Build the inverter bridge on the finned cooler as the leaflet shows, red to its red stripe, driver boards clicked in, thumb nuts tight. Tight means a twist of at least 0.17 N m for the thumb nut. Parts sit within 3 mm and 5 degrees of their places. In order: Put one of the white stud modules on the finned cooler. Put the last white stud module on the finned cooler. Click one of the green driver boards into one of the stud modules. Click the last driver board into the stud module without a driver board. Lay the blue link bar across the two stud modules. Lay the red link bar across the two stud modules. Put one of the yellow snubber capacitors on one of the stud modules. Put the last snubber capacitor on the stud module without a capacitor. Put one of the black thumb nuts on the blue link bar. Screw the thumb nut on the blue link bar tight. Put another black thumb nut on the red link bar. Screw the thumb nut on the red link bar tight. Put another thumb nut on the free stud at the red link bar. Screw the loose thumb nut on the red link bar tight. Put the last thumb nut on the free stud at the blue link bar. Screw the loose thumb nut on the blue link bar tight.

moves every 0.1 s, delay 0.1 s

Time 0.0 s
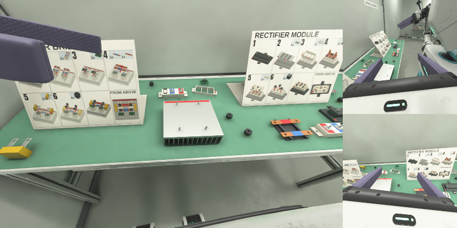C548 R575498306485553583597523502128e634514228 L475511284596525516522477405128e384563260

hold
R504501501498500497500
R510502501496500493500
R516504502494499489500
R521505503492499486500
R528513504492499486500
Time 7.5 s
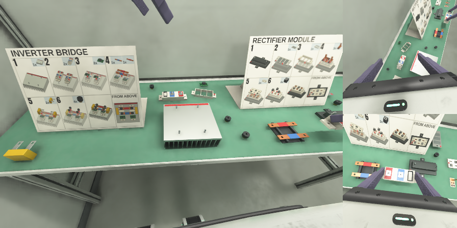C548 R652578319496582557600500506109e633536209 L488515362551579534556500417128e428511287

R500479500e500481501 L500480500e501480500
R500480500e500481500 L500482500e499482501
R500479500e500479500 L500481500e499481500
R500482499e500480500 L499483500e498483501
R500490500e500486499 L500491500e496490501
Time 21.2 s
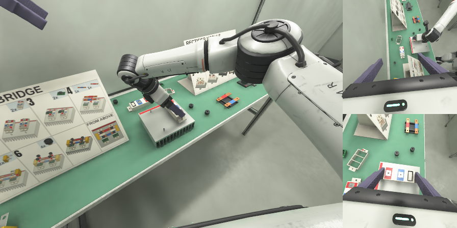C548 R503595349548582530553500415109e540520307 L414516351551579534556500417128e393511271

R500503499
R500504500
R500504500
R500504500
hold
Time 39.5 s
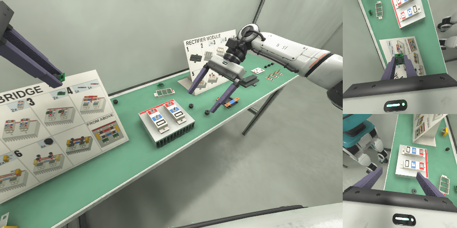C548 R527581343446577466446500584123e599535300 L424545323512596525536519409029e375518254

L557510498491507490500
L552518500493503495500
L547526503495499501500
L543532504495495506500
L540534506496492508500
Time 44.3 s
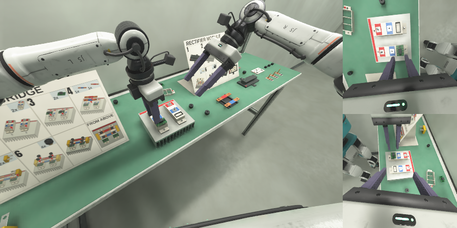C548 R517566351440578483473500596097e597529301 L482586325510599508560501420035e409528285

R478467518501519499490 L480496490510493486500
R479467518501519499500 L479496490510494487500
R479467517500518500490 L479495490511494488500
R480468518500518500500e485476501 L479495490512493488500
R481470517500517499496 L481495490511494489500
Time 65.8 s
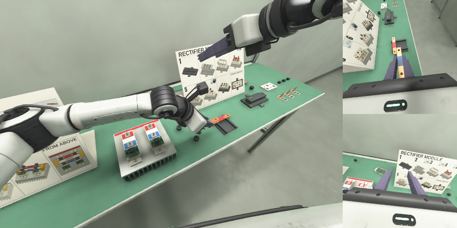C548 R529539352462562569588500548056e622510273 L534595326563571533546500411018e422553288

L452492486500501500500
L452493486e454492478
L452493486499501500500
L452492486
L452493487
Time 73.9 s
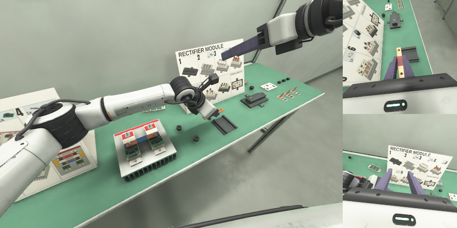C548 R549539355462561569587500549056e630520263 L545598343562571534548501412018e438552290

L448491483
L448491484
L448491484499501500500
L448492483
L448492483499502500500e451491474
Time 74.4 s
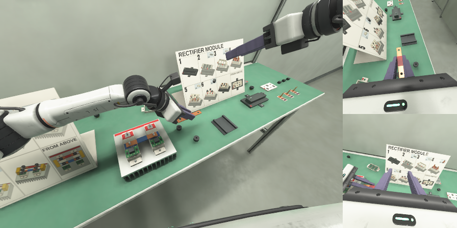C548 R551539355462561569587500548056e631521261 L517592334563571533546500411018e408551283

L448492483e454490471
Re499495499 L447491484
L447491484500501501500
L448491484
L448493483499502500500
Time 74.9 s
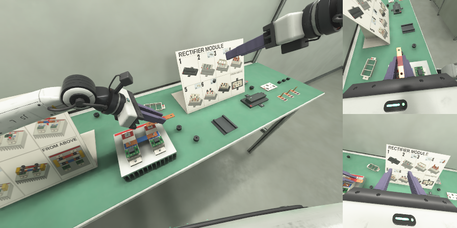C548 R551539355462562569588500548056e631520261 L488587325563571532545501411018e384547266

L451496485
L466507489
L483516494
L494513498
L498505500
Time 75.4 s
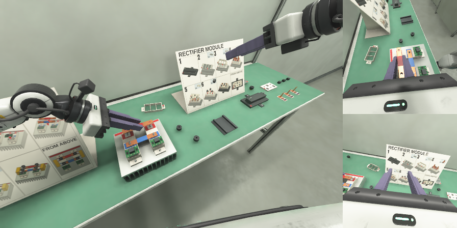C548 R551539355462562569588500548056e631520261 L469590319564571530543499410018e371546248

hold
R500500500
hold
L500502500
L500504500
L500505500
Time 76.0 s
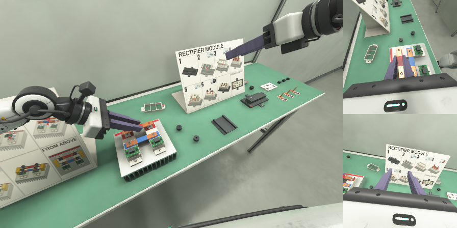C548 R551539355462562569588500548056e631520261 L469591319564571530543500410018e371547248

L500505501
L500505501
L500504500
L500504500
L500505500
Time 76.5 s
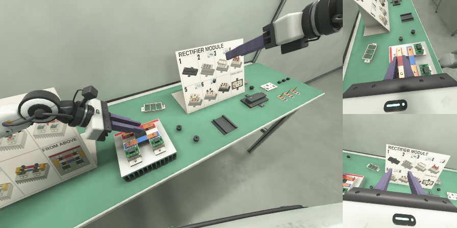C548 R551539355462562569588500548056e631520261 L469594319564571530543500410018e371548247

L500505500
L500504500
L500503500
hold
hold
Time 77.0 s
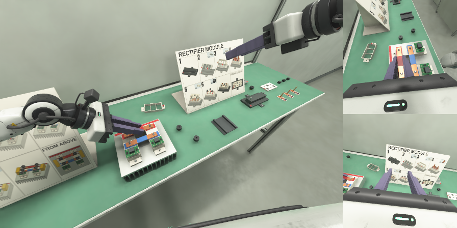C548 R551539355462562569588500548056e631520261 L469596319564571530543500410018e371549247

hold
L500500500500500500514
hold
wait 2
R499499507500499500503 L498493499
R496499518499497499500 L496481497
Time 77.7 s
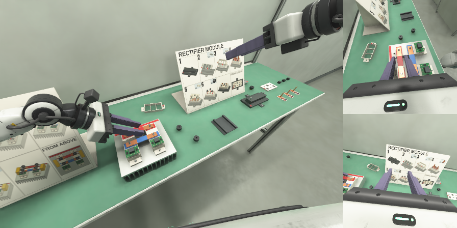C548 R551539355462562569587500548056e631520261 L469596319564571530543500410032e371549247

R493498530498494499494 L493475489
R492497541497492498500 L491475474
R491497546497492498487 L490479462
R490497546497492498500 L490486455
R491496547498492498496 L491491458
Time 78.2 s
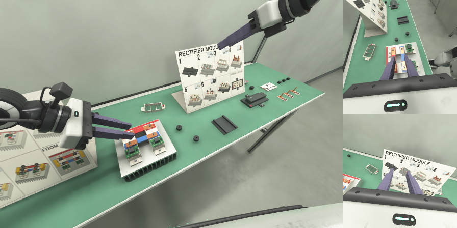C548 R547538376455566560580500559046e622513274 L465583306563571531544500410032e367543237

R492496547498492497500 L494494467
R492497542498493497500 L497497480
R493498533499494498500 L499499492
R496499520500497499500 L500500498
R500500508
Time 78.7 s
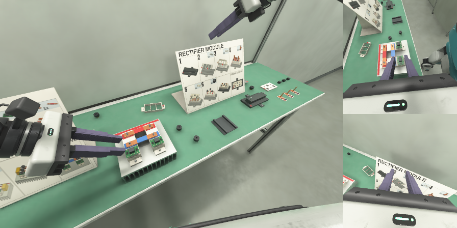C548 R543536397450571550571500570042e601510294 L462581294564571531544500410032e363539223

R501499501500500500503 L500500500
hold
hold
R500501500501500500495
R500500500
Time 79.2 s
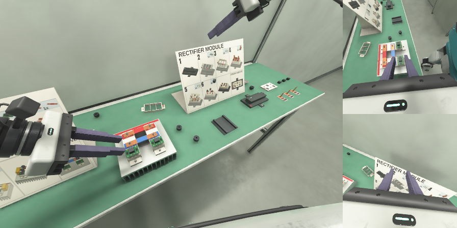C548 R543536398450571550571500571045e598510296 L462581294564571530543500410032e363539223

hold
R500500500500501500505
hold
hold
B500500501
B497500510
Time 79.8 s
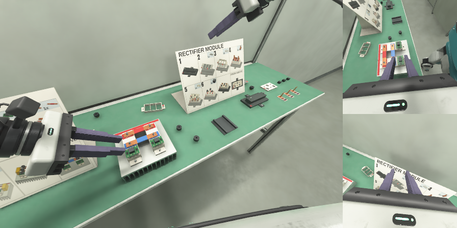C548 R543536398450570551571500570040e599510295 L462581294564571530543500410032e363539223

B492500526
R498499500 L499500499 B487500543
R497498499 B484499555
L499500499 B482499562
R500500500500499500500 B482499562
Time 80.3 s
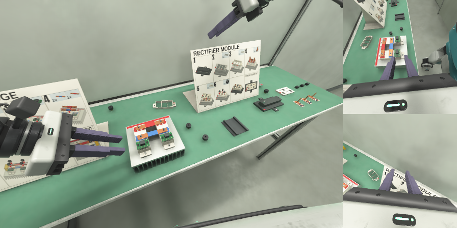C548 R542536398450570551571500570040e599510295 L462581294564571530543500410032e363539223

B484499555
R500500500500500500500 B488499544
R502501501 B492500528
B497500512
R502501500 L501500501 B500500507
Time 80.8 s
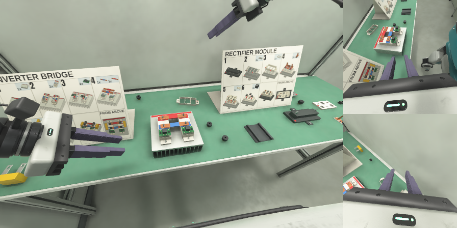C548 R542536398450571550571500571040e598510296 L462581294564571531543500410032e363539223

R502501500 B501500515
R500500500 B500500528
R497499500 B500500540
L499500499 B500500550
L499500500 B500500558
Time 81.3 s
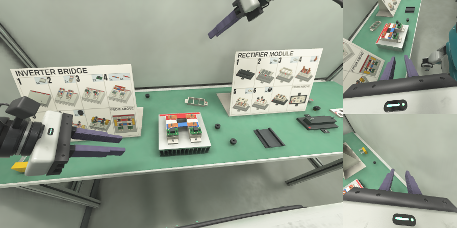C548 R542536398450570550571500571040e598510296 L462581294564571530543500410032e363539223

R499500500 B500500565
B500500570
R499500500 B500500574
B500500576
R500500500 B500500576
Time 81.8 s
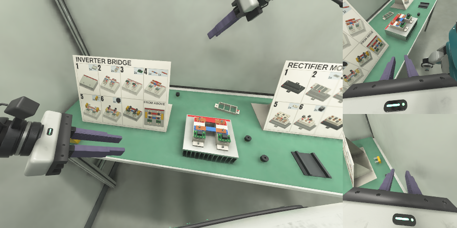C548 R542536398450571550571500571040e598510296 L462581294564571530543500410032e363539223

B499500575
B500500571
L500500499 B500500566
B500500559
B500500551
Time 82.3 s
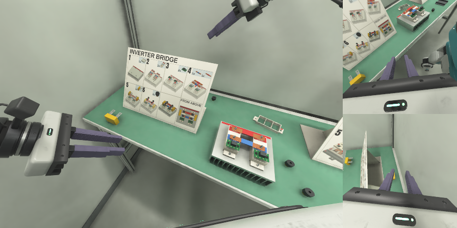C548 R542536398450571550571500571040e598510296 L462581294564571530543500410032e363539223

B500500542
R502500500 B500500532
L501500501 B500500521
B500500509
R502500500
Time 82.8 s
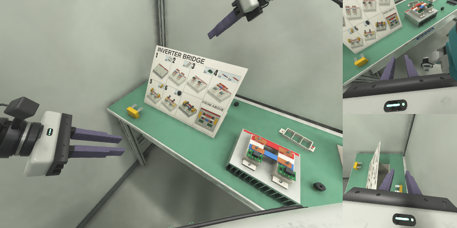C548 R542536398450571550571500571040e598510296 L462581294564571530543500410032e363539223

hold
hold
hold
R503514500499499500500
R507529499499498500500
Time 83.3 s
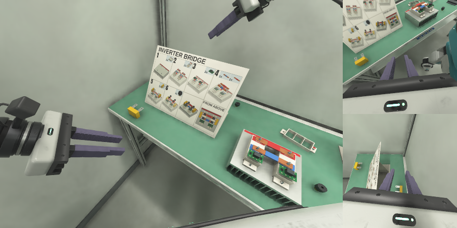C548 R543536398450571550571500571040e599510296 L462581294564571530543500410032e363539223

R511543499498498501500
R513550499497497501500
R513553499497497501500
R513554499498497501500
R513554499498497501500
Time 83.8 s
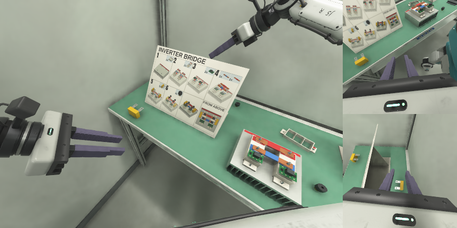C548 R548559398447572545568504574040e604521295 L462581294564571530543500410032e363539223

R513554501
R511553505502505499500
R509552508505510498500e509516493
R506542506505508498500e506511496
R503530503503504499500
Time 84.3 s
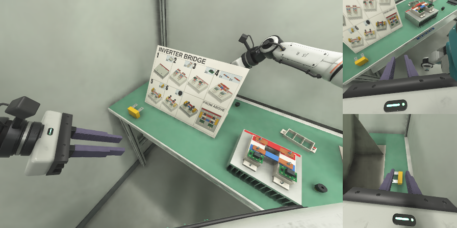C548 R555589399450571548571502571040e607534294 L462581294564571530543500410032e363539223

R501515501501502500500
hold
R500500500
hold
R499501500
R497506502
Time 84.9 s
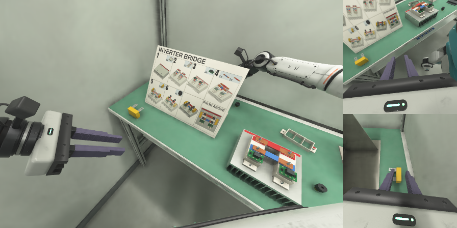C548 R555597400452571552574500568040e608536294 L462581294564571530543500410032e363539223

R496512504
R495514506
R495514506
R495515505
R496513505
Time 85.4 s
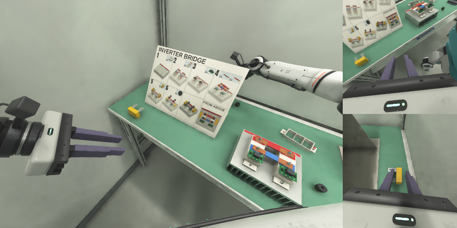C548 R553603402452571552574500568040e604540296 L462581294564571530543500410032e363539223

R497508503
hold
hold
R500500500500500500482
hold
hold
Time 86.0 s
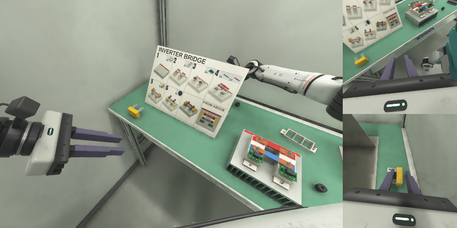C548 R552607404452571552574500568040e602542298 L462581294564571530543500410032e363539223

hold
R500500500500500500497
R500500500500500500490
R500500500500500500490
hold
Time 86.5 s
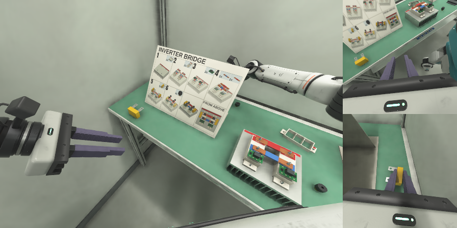C548 R552607404452571552574500568021e602542298 L462581294564571530543500410032e363539223

R500500500500500500514
hold
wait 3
R500500500500500500487
hold
hold
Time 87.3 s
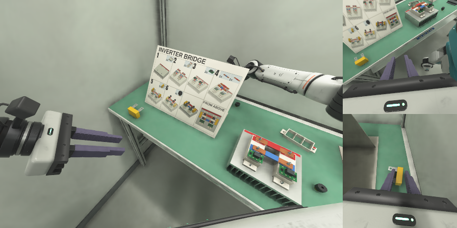C548 R552607404452571552574500568035e602542298 L462581294564571530543500410032e363539223

hold
R500500500500500500490
R500500500500500500490
R500498500500500500490
R500487500
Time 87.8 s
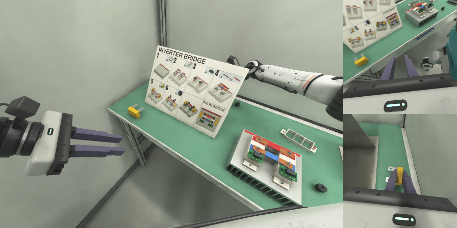C548 R552607404452571552574500568021e602542298 L462581294564571530543500410032e363539223

R500472500
R501458500
R500451499
R500448500
R500448500
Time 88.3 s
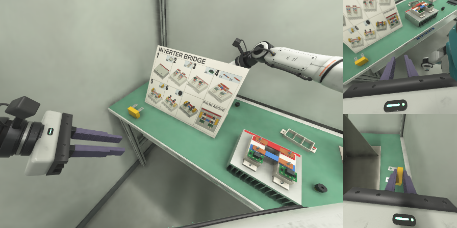C548 R552587404452571552574500568021e604534296 L462581294564571530543500410032e363539223

R500448500
R500448500e496476500
R500447500e493475501
R499447500e491477501
R499448500e488478503
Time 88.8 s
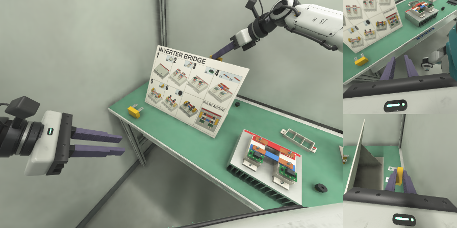C548 R552558404452571552574500568021e603521296 L462581294564571530543500410032e363539223

R500450501
R500459500
R499471500
R500485501
hold
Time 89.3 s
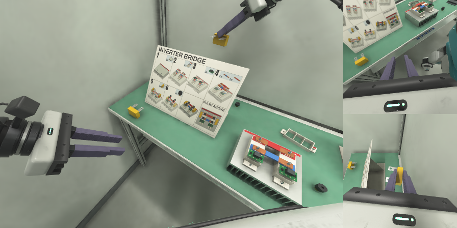C548 R552536404452571552574500568021e596511297 L462581294564571530543500410032e363539223

hold
hold
B499500499
B495500492
B487500479
R502499498 B477501464
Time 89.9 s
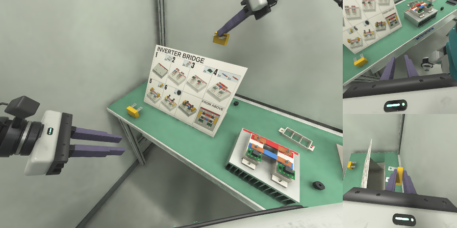C548 R552536404452571552574500568021e595510299 L462581294564571530543499410032e363539222

B469501451
L501499499 B462502441
R501499499 L501500500 B458503434
R501499499 B456503430
B456503430
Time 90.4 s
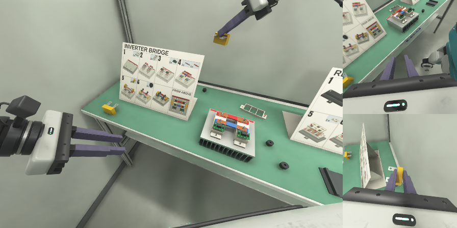C548 R553536404452571552574500568021e593511302 L462581294564571530543500410032e363539222

B458502434
B462502440
B469502450
R498500501 B477501462
B485500476
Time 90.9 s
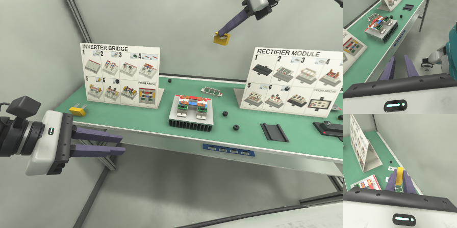C548 R553536404452570552574500568021e594511300 L462581294564571530543500410032e363539223

R498501502 L499500501 B494500490
R498501501 L499500500
hold
hold
hold
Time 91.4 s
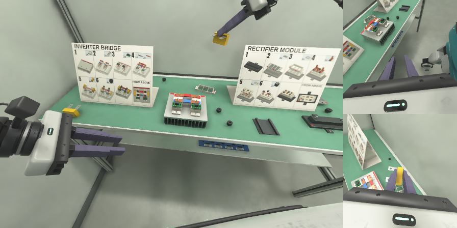C548 R552536404452571552574500568021e596510297 L462581294564571530543500410032e363539223

hold
hold
hold
R498507494500505500500
R495516486500510500500
R493524479500514500500
